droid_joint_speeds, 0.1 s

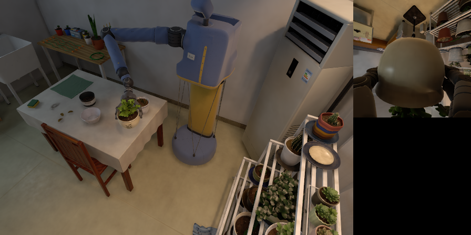R joints 89 70 -111 128 1 -22 -7, 775 -191 1156, 75 58 -34, -61 79 0, 132, tips 0 -79 178, 15 75 178, -15 74 178. Torso joints 815. Base. Camera 1451 558 2140, -60 -34 -72, -51 86 2

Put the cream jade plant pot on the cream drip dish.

[0.22, -0.32, 0.20, 0.12, -0.39, -0.62, 0.53, 0.23, 0.000, 0.000, 0.000, 0.000, 0.000, 0.000, 0.000, 0.000, 0.000, 0.002, 0.000, 0.000, 0.00]
